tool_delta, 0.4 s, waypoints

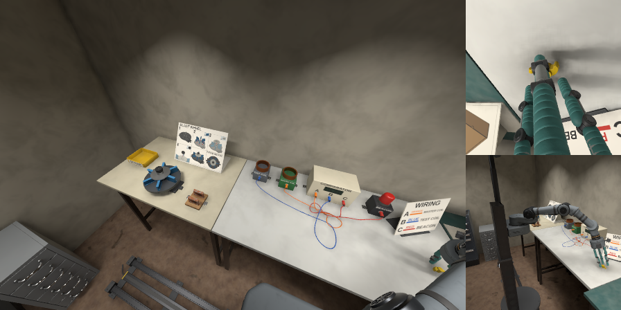R 913 808 203, 36 93 2, -93 36 -8, 44. Base. Camera 843, 0 64 77, 100 0 0

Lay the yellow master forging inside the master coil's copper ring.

R500504511501500500500 B500500500
